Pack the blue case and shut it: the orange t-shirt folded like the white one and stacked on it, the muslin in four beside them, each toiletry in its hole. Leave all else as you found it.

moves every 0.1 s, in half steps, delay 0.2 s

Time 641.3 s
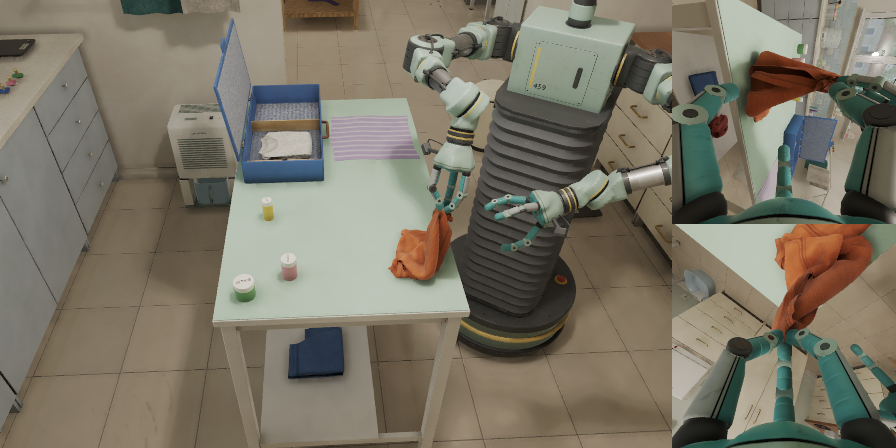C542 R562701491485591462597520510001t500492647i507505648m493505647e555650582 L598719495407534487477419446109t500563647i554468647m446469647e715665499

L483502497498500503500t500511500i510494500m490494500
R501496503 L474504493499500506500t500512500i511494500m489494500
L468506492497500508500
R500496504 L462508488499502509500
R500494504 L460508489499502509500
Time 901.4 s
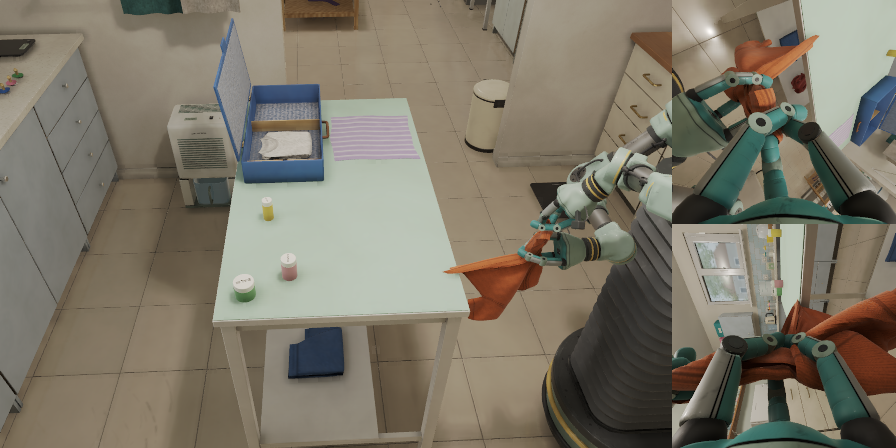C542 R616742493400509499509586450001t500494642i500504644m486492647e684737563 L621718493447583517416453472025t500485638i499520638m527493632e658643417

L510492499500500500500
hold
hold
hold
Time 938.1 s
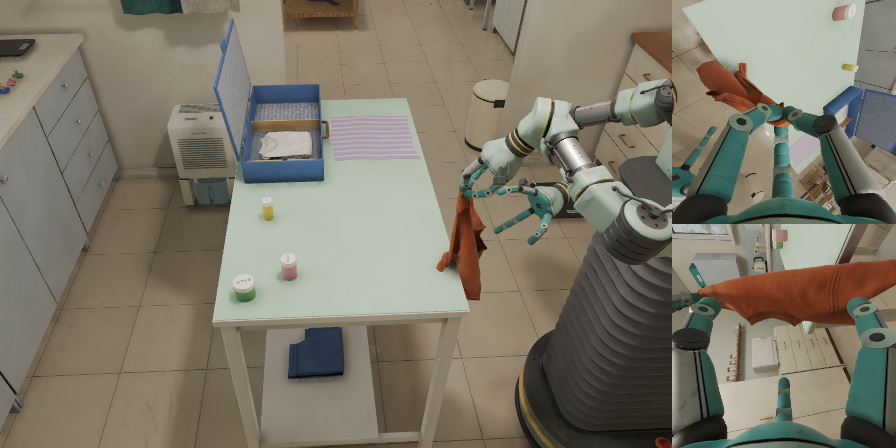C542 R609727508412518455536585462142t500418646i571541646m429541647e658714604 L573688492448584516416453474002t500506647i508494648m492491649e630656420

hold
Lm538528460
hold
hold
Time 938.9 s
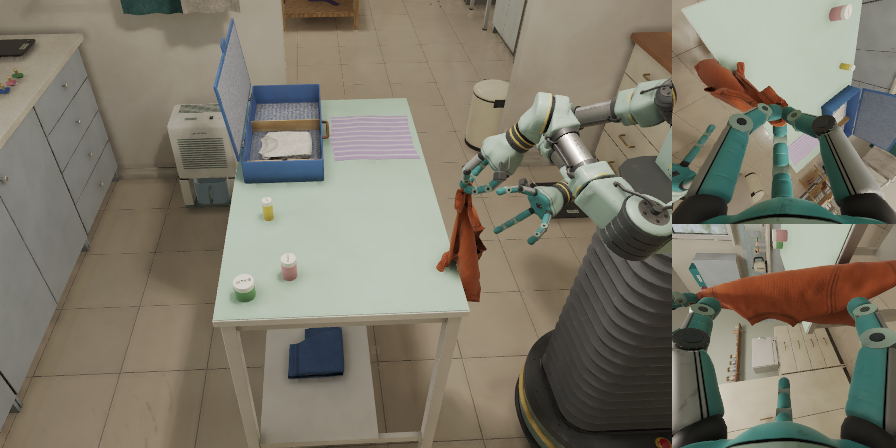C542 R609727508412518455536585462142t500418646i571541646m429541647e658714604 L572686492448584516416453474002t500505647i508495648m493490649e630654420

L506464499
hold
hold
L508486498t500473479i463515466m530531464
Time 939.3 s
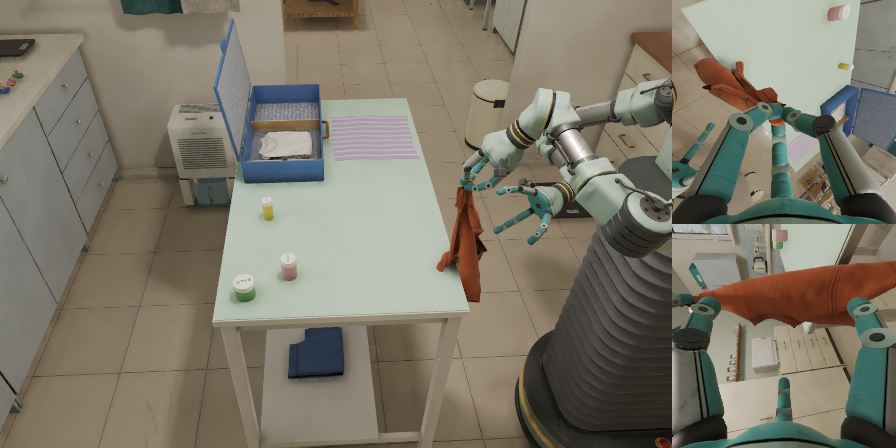C542 R609727508412518455536585462142t500418646i571541646m429541647e658714604 L572684492448584516416453473000t500501645i507500646m498486647e630653421

hold
Li462515465
hold
hold
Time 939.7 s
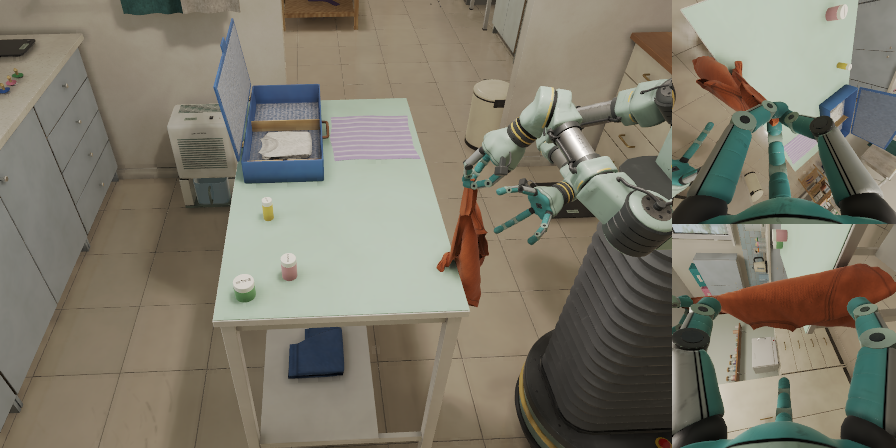C542 R609727508412518455536585462142t500418646i571541646m429541647e658714604 L572683492448584516416453473000t500500645i509502646m501486646e630652421

hold
hold
hold
hold
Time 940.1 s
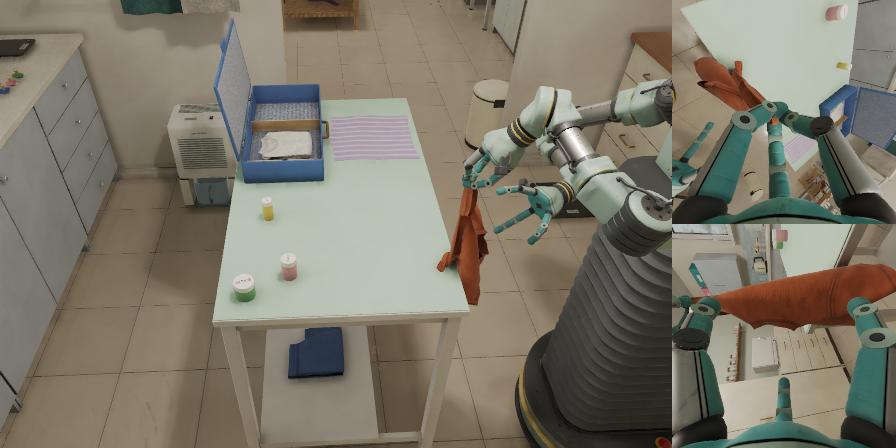C542 R609727508412518455536585462142t500418646i571541646m429541647e658714604 L572683492448584516416453473000t500500645i509502646m501487646e630652421

hold
hold
hold
hold
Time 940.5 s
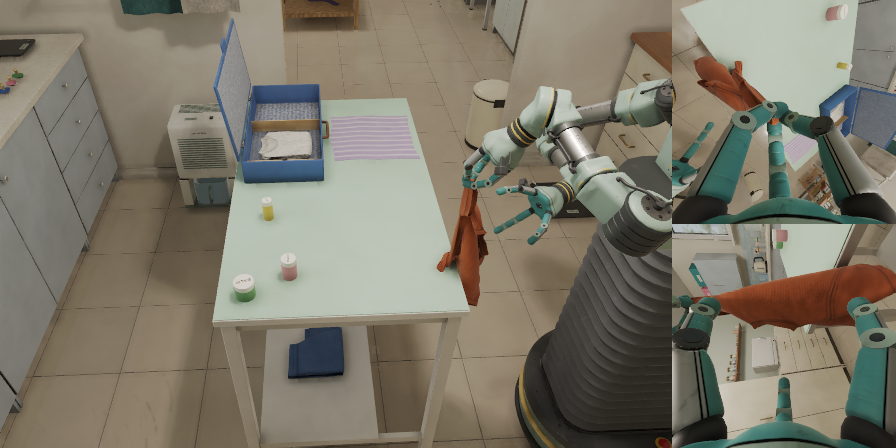C542 R609727508412518455536585462142t500418646i571541646m429541647e658714604 L572683492448584516416453473000t500500645i509502646m501487646e630652421

hold
hold
hold
hold
hold
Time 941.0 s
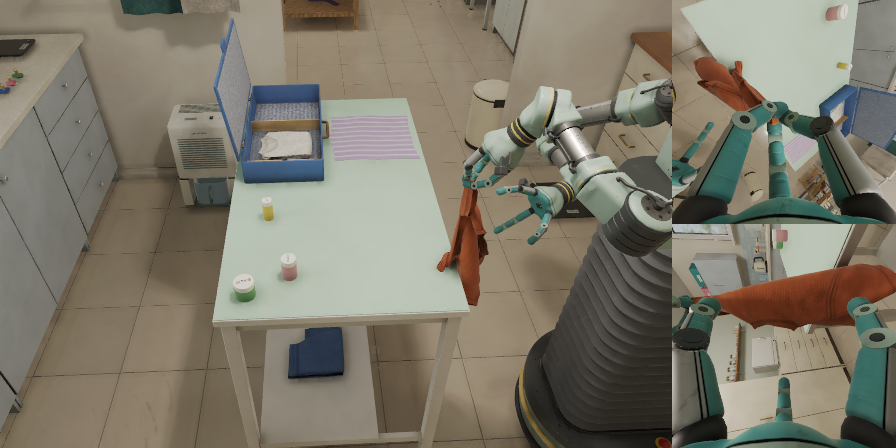C542 R609727508412518455536585462142t500418646i571541646m429541647e658714604 L572683492448584516416453473000t500500645i509502646m501487646e630652421

R498480499t500509500i492495500m507496500
R492464497t500513500i489493500m511494500
R486444496t500511500i490494500m510494500
R481436493500502500500t500502501i495498501m504497501
R475430491t500513502i481489502m518489502
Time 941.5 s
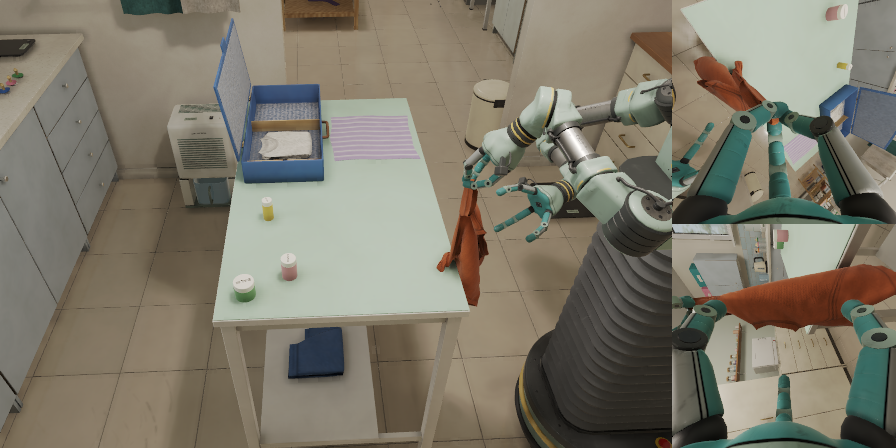C542 R609726508412518455536585462131t500427647i564536647m436537647e658713604 L572683492448584516416453473000t500500645i509502646m501487646e630652421

R469428490500504500500t500499500i499500500m501499500
R464428487t500499499e455456481
R457432485
R452440482499504502500
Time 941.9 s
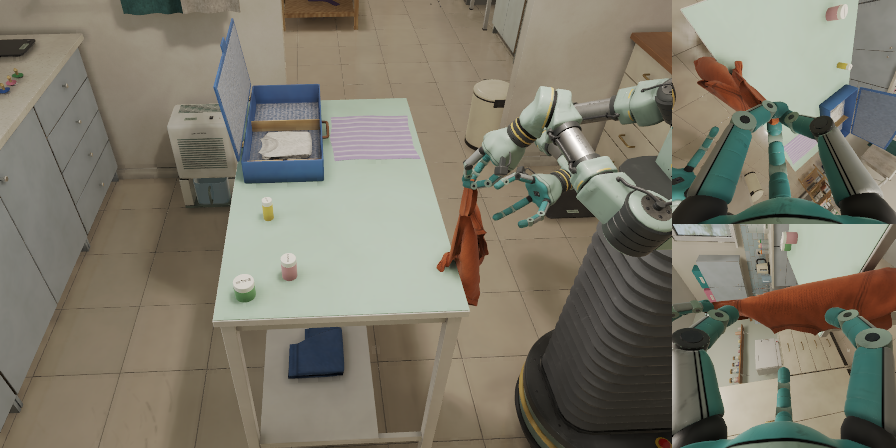C542 R604715507412518456536585462105t500437648i550529648m449529649e653709602 L572683492448584516416453473000t500500645i509502646m501487646e630652421

R449452480
R447464476
R444472472
R444480470
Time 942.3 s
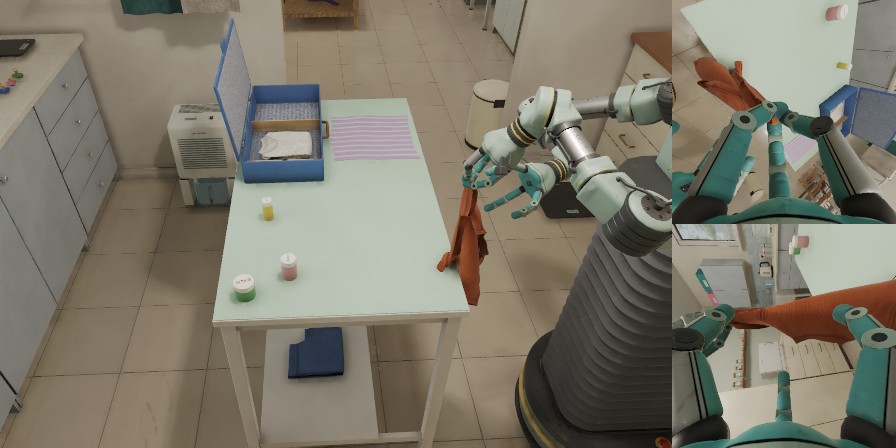C542 R596706505411517458535585461119t500432647i558534647m442533647e646702599 L572683492448584516416453473000t500500645i509502646m501487646e630652421

R443482467
R444486465
R446488466
R450492467
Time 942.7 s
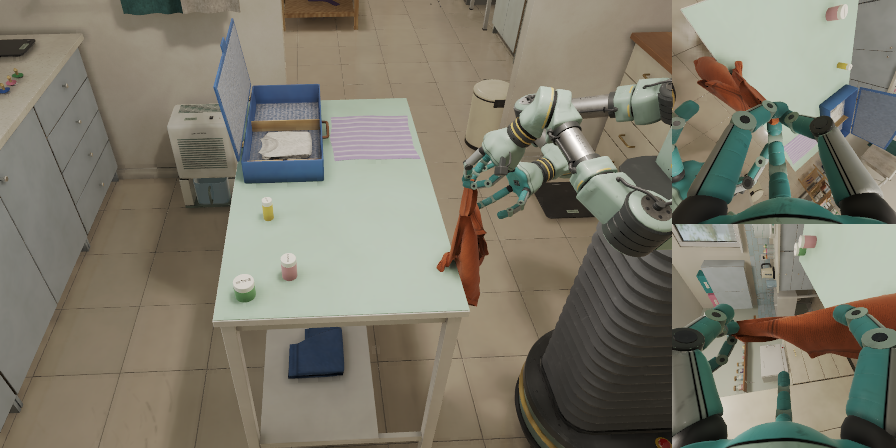C542 R586703500411517458535585461120t500432647i558534647m441533647e641699594 L572683492448584516416453473000t500500645i509502646m501487646e630652421

R459494472
R475494480
R487494490502500501500
hold
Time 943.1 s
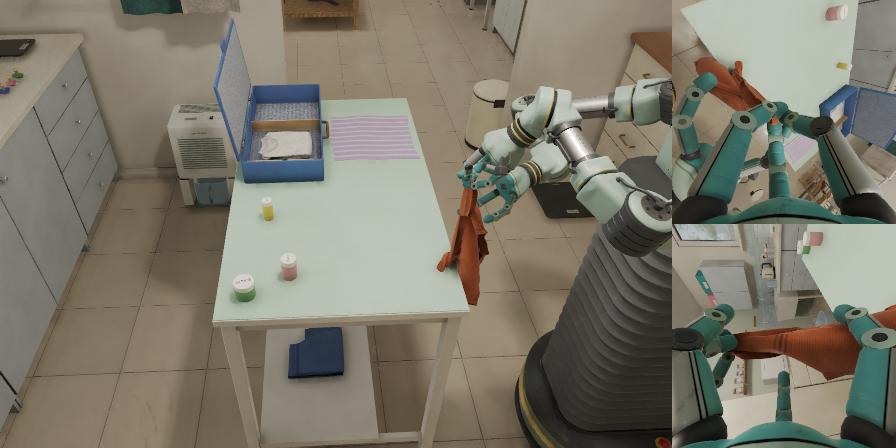C542 R577702495411517458535585461120t500432647i558534647m441533647e637696589 L572683492448584516416453473000t500500645i509502646m501487646e630652421

hold
hold
hold
R506496499
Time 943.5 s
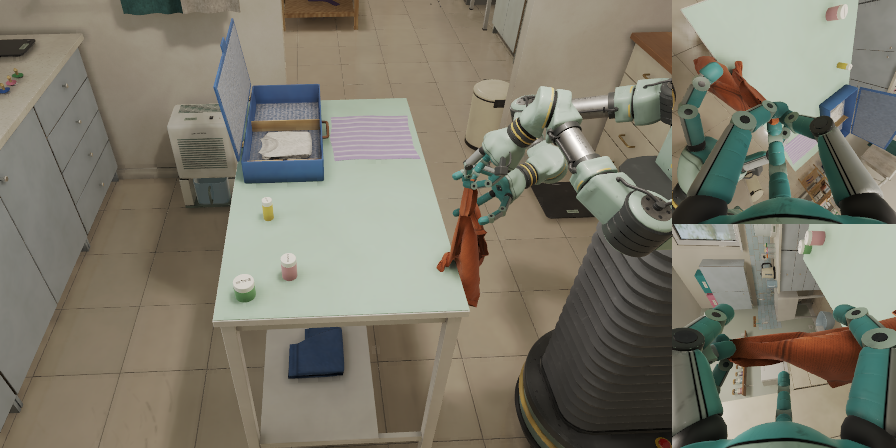C542 R575702494411517458535585461120t500432647i558534647m441533647e636696588 L572683492448584516416453473000t500500645i509502646m501487646e630652420

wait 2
Rt500507500i496498500m503498500
hold
Ri496497500m503498500
Ri496497500m503498500
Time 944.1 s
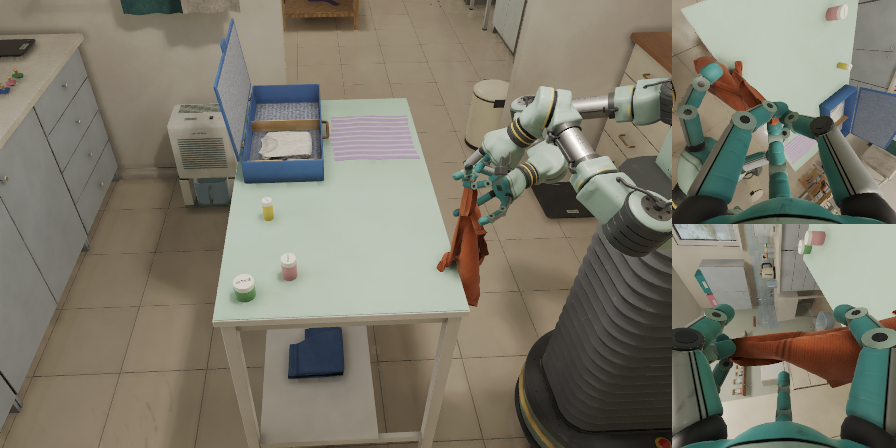C542 R575702494411517458535585461118t500433647i558534647m442533647e636696588 L572683492448584516416453473000t500500645i509502646m501487646e630652420

Ri496497500m503498500
Rt500501500i496498500m503498500
Rt500502500i496498500m504498500
Rt500503500i496498500
Rt500503500i496498500m504498500
Rt500503500i496497500m504498500
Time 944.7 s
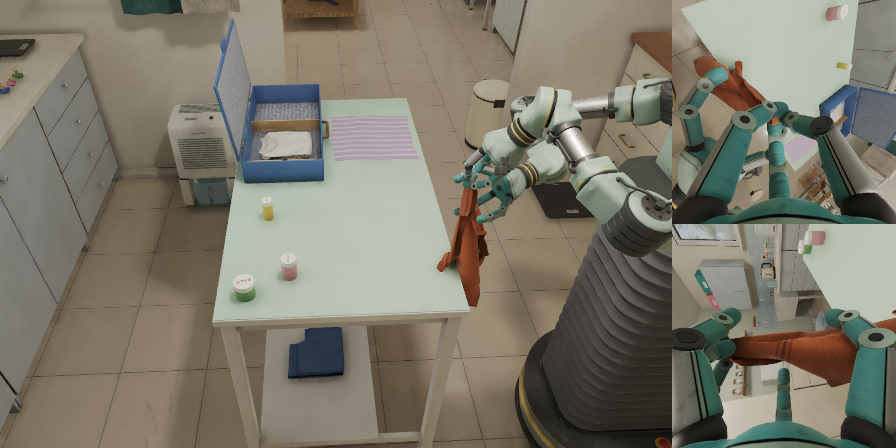C542 R575702494411517458535585461101t500440647i549528647m449529647e636696588 L572683492448584516416453473000t500500645i509502646m501487646e630652420

Rt500503500i496497500m504498500
Rt500503500i496497500m504498500
Rt500503500i495498500m504498500
Rt500503500i495498500m504498500
Rt500503500i495498500m504498500
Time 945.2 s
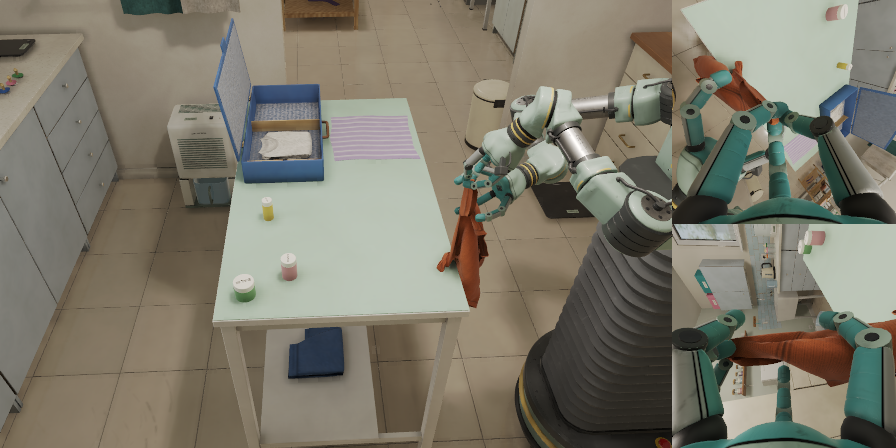C542 R575702494411517458535585461092t500444647i545525647m453527647e636696588 L572683492448584516416453473000t500500645i509502646m501487646e630652420

Rt500504500i496497500m504498500
Rt500504500i496497500m504498500
Rt500504500i496497500m504498500
Rt500505500i496498500m504497500
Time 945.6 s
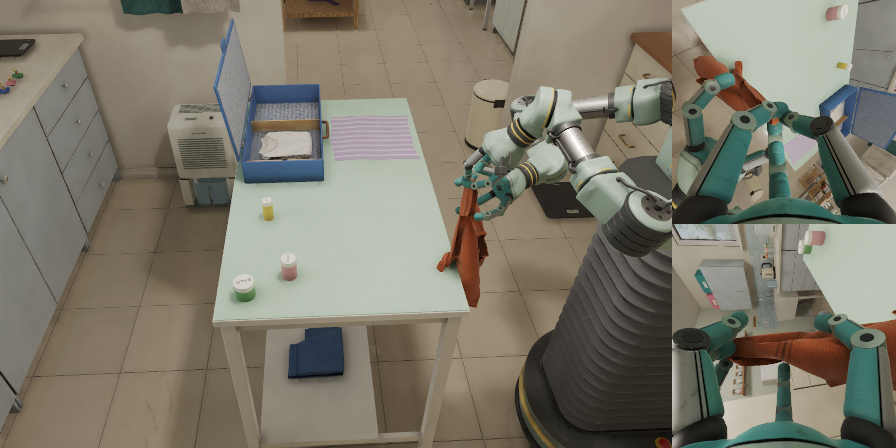C542 R575702494411517458535585461082t500448647i539523647m458524647e636696588 L572683492448584516416453473000t500500645i509502646m501487646e630652420

Rt500505500i495498500m504497500
Rt500505500i495498500m505497500
Rt500505500i496497500m505498500
Rt500505500i496497500m505497500
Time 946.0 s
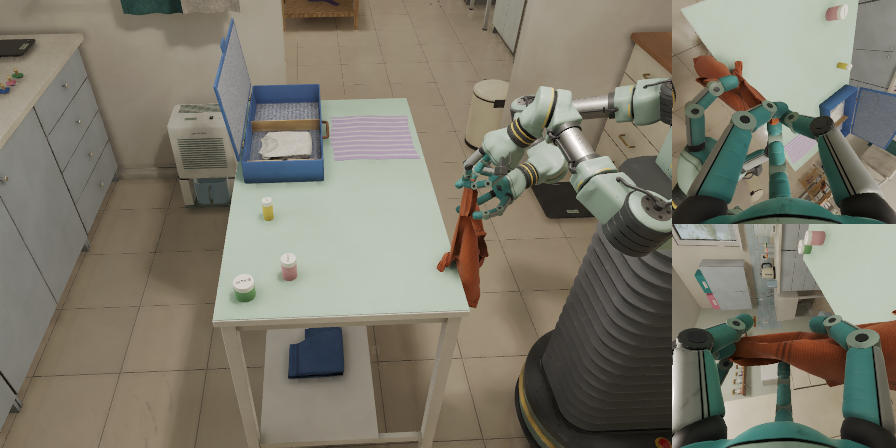C542 R575702494411517458535585461071t500454647i535520647m462522647e636696588 L572683492448584516416453473000t500500645i509502646m501487646e630652420

Rt500505500i496497500m505497500
Rt500506500i495498500m505497500
Rt500506500i495498500m505497500
Rt500506500i495498500m505497500
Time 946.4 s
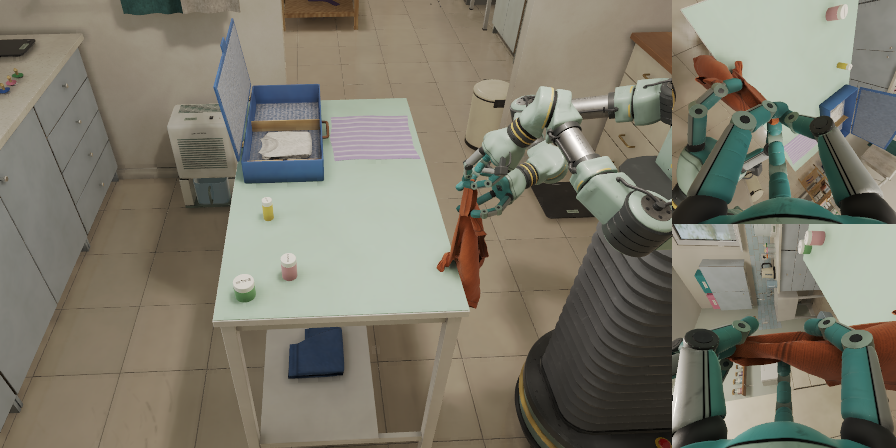C542 R575702494411517458535585461058t500460647i530517647m468518647e636696588 L572683492448584516416453473000t500500645i509502646m501487646e630652420

Rt500506500i496497500m505497500
Rt500506500i496497500m505497500
Rt500506500i496497500m505497500
Rt500506500i495497500m505497500
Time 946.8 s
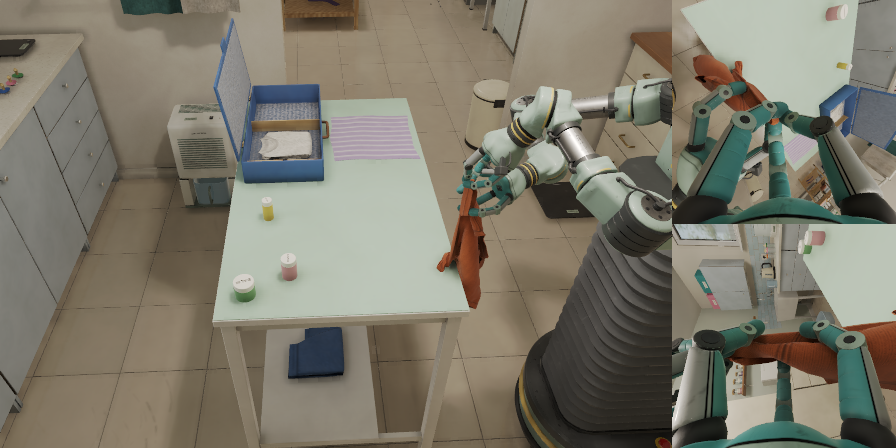C542 R575702494411517458535585461045t500468647i524514647m474515647e636696588 L572683492448584516416453473000t500500645i509502646m501487646e630652420

Rt500506500i495498500m505497500
Rt500506500i495497500m505497500
Rt500506500i495497500m505497500
Rt500506500i495497500m506497500
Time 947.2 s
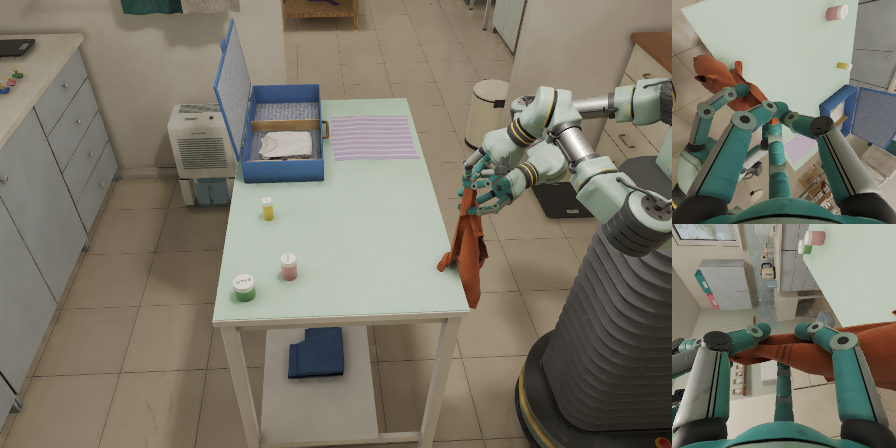C542 R575702494411517458535585461032t500475647i519511647m479512647e636696588 L572683492448584516416453473000t500500645i509502646m501487646e630652420

Rt500506499i495497499m506497499
Rt500507499i494497499m506497499
Rt500506499m506497499
Rt500505500i495498500m505497500
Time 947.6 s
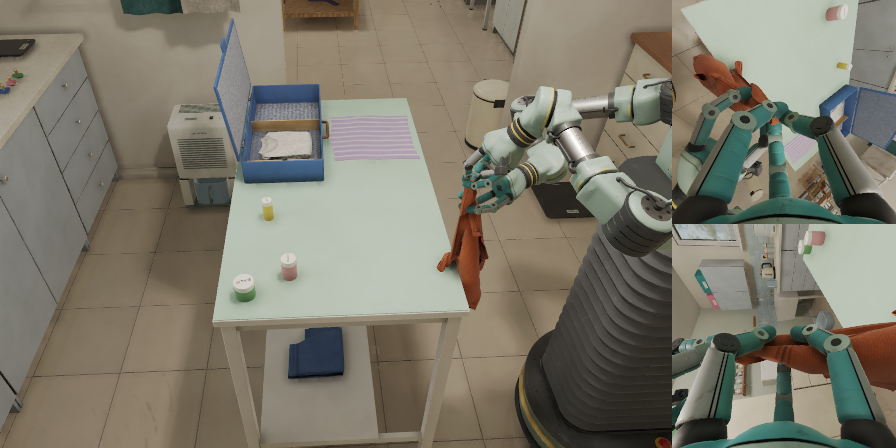C542 R575702494411517458535585461019t500482647i514508647m485508647e636696588 L572683492448584516416453473000t500500645i509502646m501487646e630652420

R504498498t500505500i496498500m504497500
Rt500505500i495497500m505497500
Rt500506499i495497499m506497499
Rt500507499i494497499m507496499
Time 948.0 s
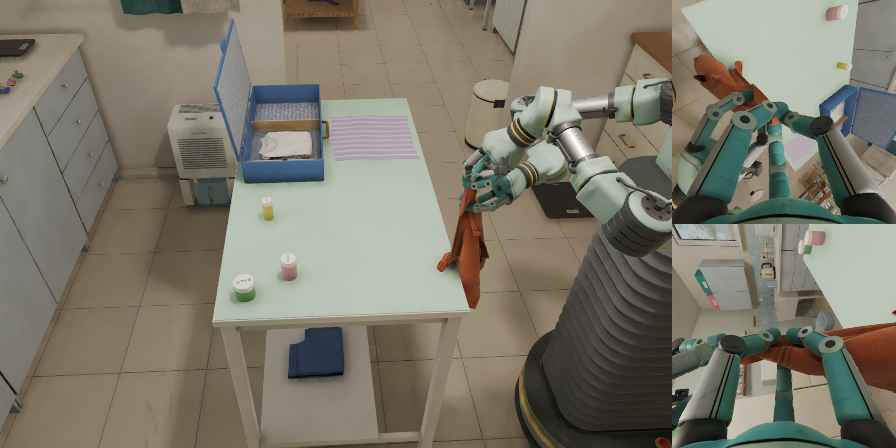C542 R575702494411517458535585461008t500487647i510506647m490506647e636696588 L572683492448584516416453473000t500500645i509502646m501487646e630652420

Rt500502499i493497499m503498498
Ri493497499
Rt500504498m506497497
Rt500516492i483491488m521489488
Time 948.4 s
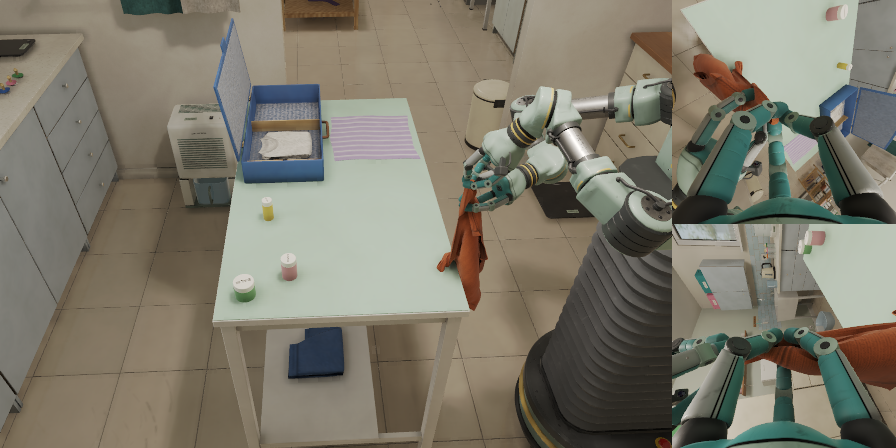C542 R575702494411517458535585461004t500489648i508503648m490505649e636696588 L572683492448584516416453473000t500500645i509502646m501487646e630652420

Rt500526484i471484474m534482474
Rt500532476i463481461m541477460
Ri464483463
R506496499m540478461
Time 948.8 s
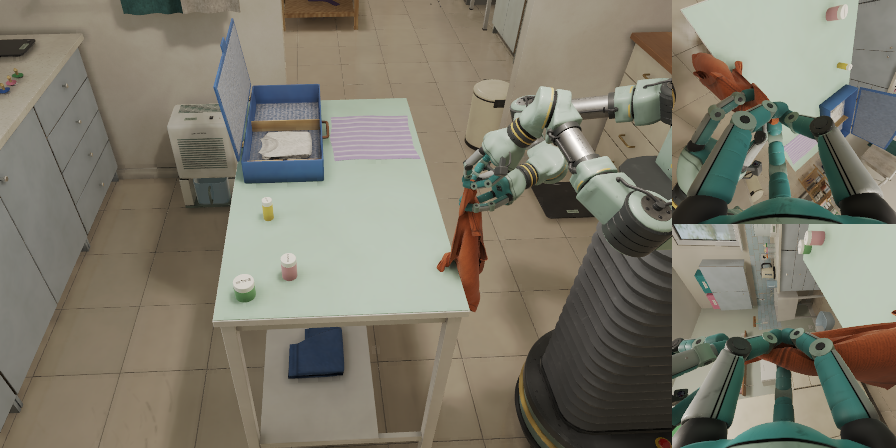C542 R575702494411517458535585461000t500491647i505499647m491504648e636696588 L572683492448584516416453473000t500500645i509502646m501487646e630652420

Rt500531477
R507496497
Re495492497
R506498494
R506498494
R506498494
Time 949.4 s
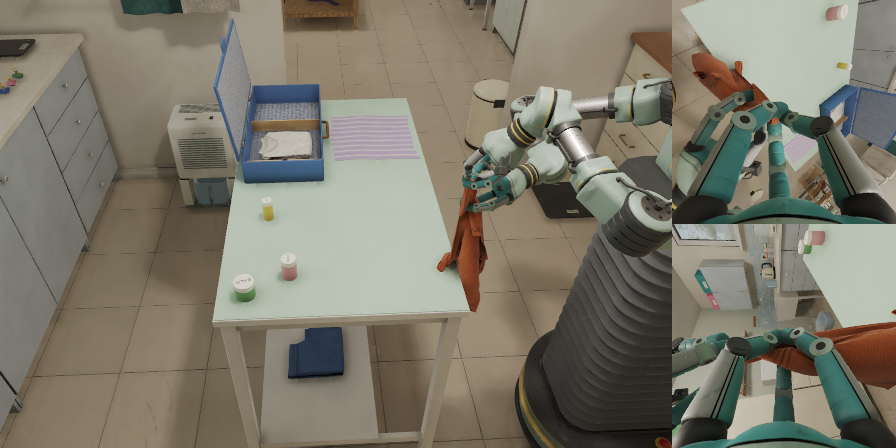C542 R575702494411517458535585461000t500492647i506499647m492504648e636696588 L572683492448584516416453473000t500500645i509502646m501487646e630652420

R508498495
R508498495
R508498495
R508498495
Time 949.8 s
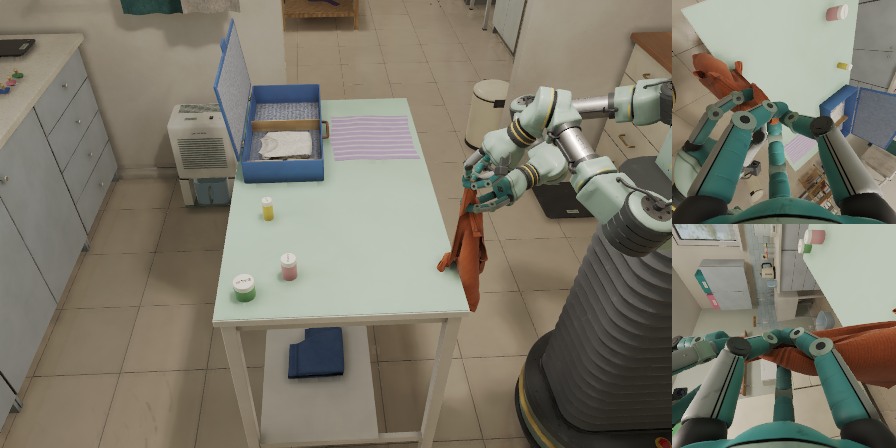C542 R576702493411517458535585461000t500492647i506499647m492504648e636695587 L572683492448584516416453473000t500500645i509502646m501487646e630652420

hold
R508498495
hold
hold
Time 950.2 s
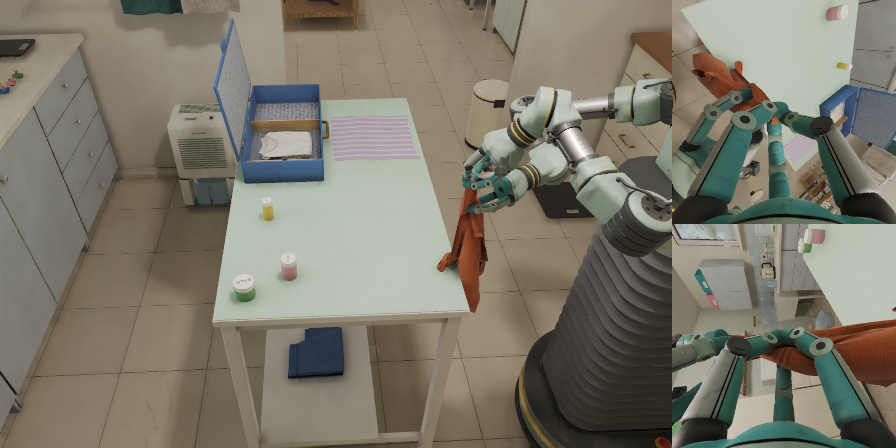C542 R576702493411517458534585461000t500492647i506499647m492504648e636696587 L572683492448584516416453474000t500500645i509502646m501486646e630652420

hold
hold
Lt500483485i469506473m517529474
L504512498t500488490i476501481m507524485
R501490498 Lt500489491i475501480
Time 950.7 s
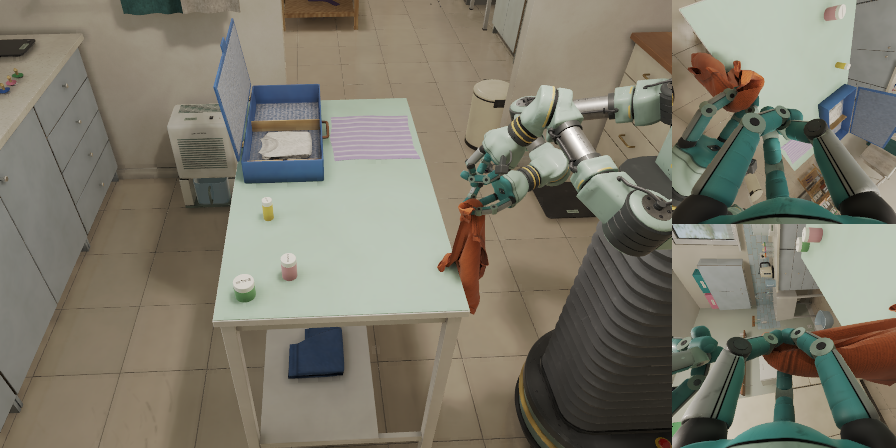C542 R577703492411518458535585461000t500493646i506500647m492506648e636696586 L572681492447583516416452473017t500488637i497514636m521492633e630651420

Lt500490492i472502477m507525485
Lt500520511i504483508m474506514
hold
hold
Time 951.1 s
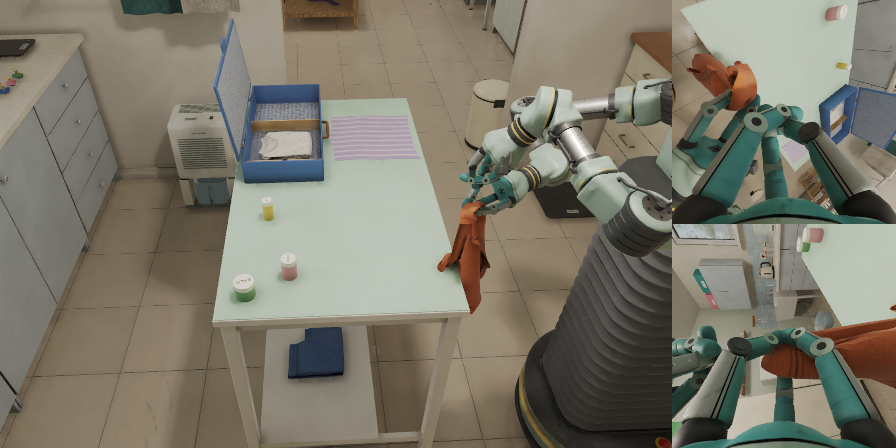C542 R576703492411518458535585461000t500493646i506500647m492506648e636696586 L572683492448584516416453473021t500484636i499515639m523492633e630652421

hold
hold
Lm483503507
Lt500506503
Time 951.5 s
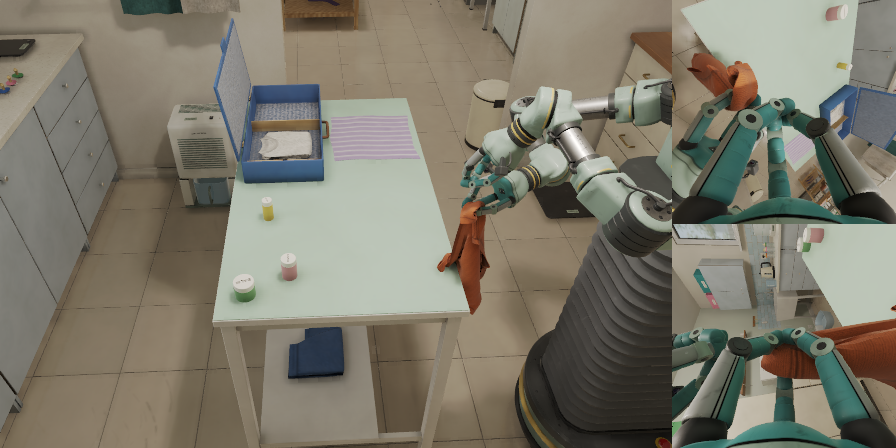C542 R576703492411517458535585461000t500493646i506500647m492506648e636696586 L572683492448584516416453473005t500498644i510511646m513494639e630653421

Li494488501
hold
Lm484503507
Li494489501
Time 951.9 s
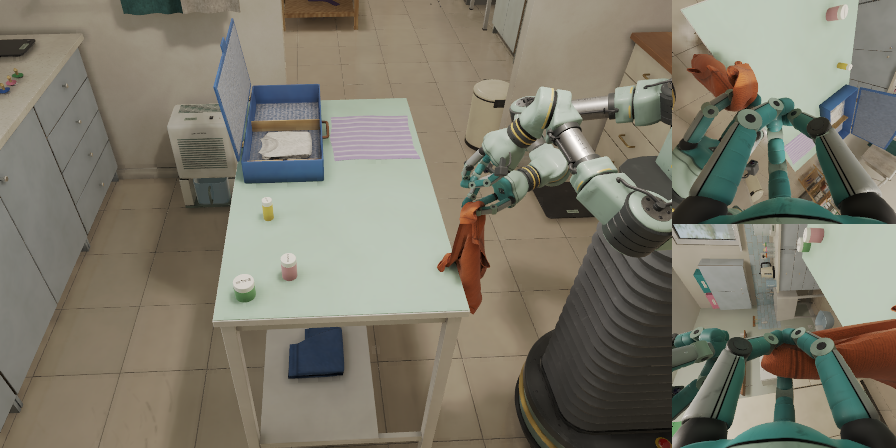C542 R576703492411517458535585461000t500493646i506500647m492506648e636696586 L572683492448584516416453473003t500499645i511510646m512494639e630653421

hold
Lm484502506
hold
Li494490501m484502507
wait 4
Li493491500m487503506
Lt500502501i492492499
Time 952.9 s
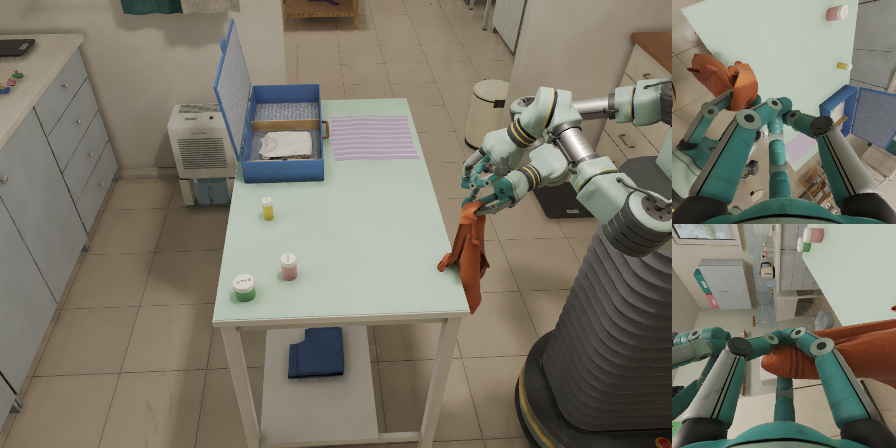C542 R576703492411517458535585461000t500493646i506500647m492506648e636696586 L572683492448584516416453473002t500501645i511509647m509493640e630653421

Li491492499m488504505
hold
Lm489504505
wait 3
Li490492499
hold
Lm489503505
hold
hold
Lt500503501
hold
hold
Lt500502501i490493499
hold
hold
Li490492499
Lt500503501
hold
hold
Lt500502501m489503504
hold
Li489493498
Lm490503505
Li490495498m491501505
R504494500500500500500 L506496490501502503500t500511504i496492501m485497507
R504494500501500498500 L510496476502504504500t500540510i522477508m460482514
L516498458503508507500t500564508i550460505m433467510e510528454
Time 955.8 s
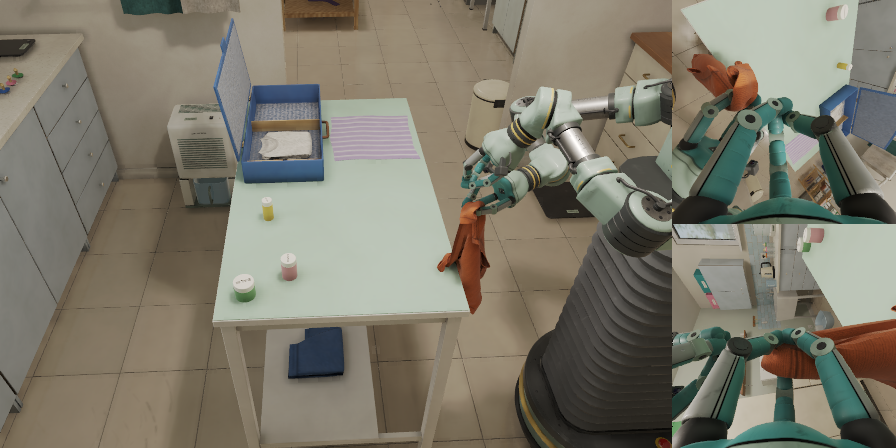C542 R576703492411517458535585461000t500493646i506500647m492506648e636696586 L572683492448584516416453473002t500501645i511509647m508493639e630653421

R504492498502500497500 L521498447504510509500t500568497i551461499m435468500e516536437
R502492497502500497500 L524502439505512510500t500544492i540471492m455479493
R502492497502500497500 L526502436506512513500t500521493m478491493
R503492499502500497500 L528504433506514513500
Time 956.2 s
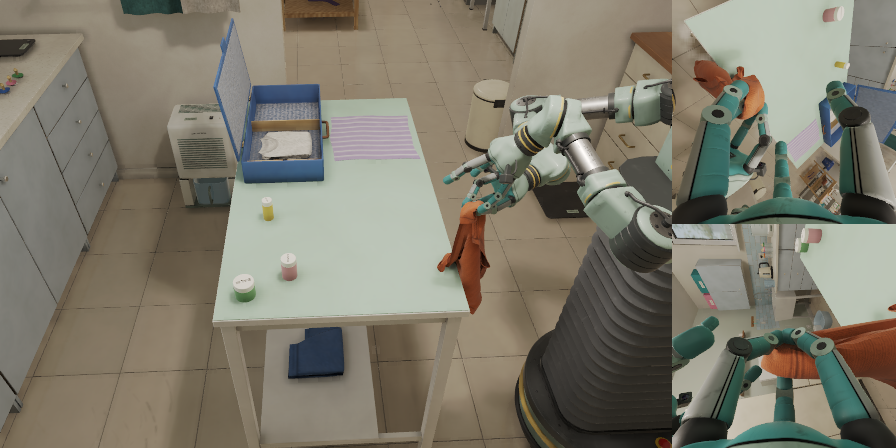C542 R576703492411519458536585462000t500493646i506500647m492506648e635696586 L574683486445582520417450476120t500571652i556470653m442463651e632655414

R503494499501500494500 L530506434506514513500m498500499
R503492499501500494500 L531508435505516515500t500500499
R503492499501500494500 L533512440507518516500
R502492501503500495500 L535514448508518517500
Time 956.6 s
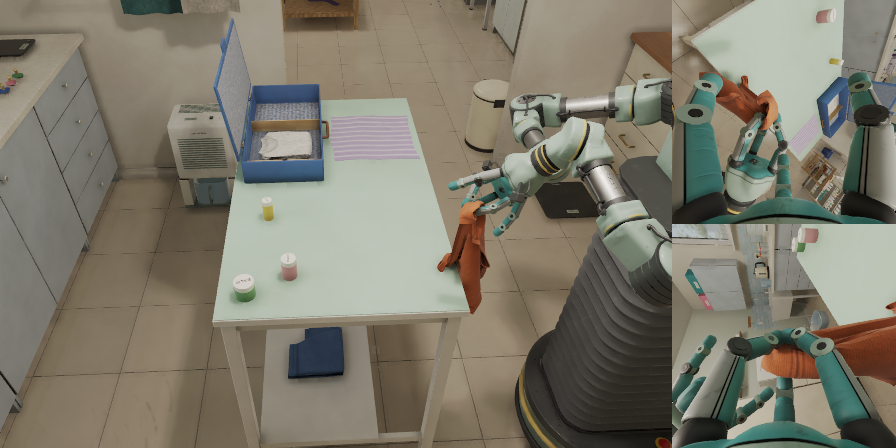C542 R576703492412522459539584463000t500493646i506500647m492506648e635694586 L578684475441577527419445481142t500583647i570460647m429458646e637662400

R502492501504500493500 L534514460508518517500t500499500m500501500
R500492500506500490500 L535518475509514520500
R500492500509502482500 L535522486511510524500
R500492500511502474500 L537530497514504527500
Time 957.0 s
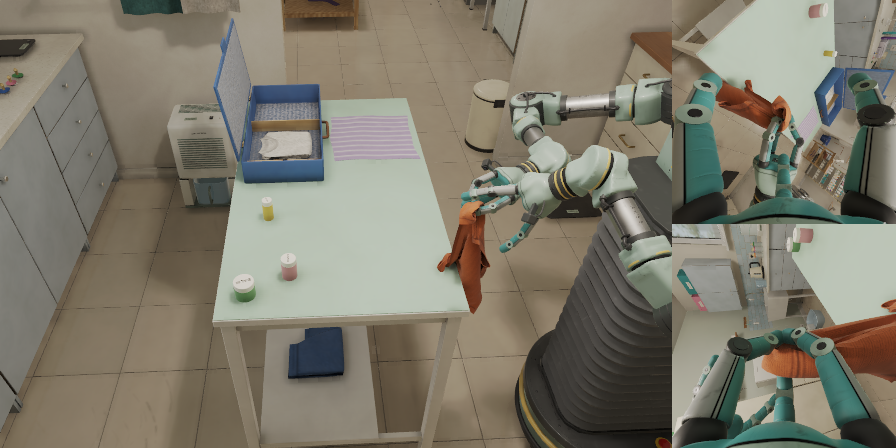C542 R576702492413527459542584465000t500493646i506500647m492506648e634692586 L583687467438569536423438486142t500582646i571460647m429458646e645670388

R500490500515502469500 L537538502515498528500
R500490500514502466500 L539548505515496528500
R497490501514502466500 L539554505517496529500
R498490499514502466500 L541560507517496529500
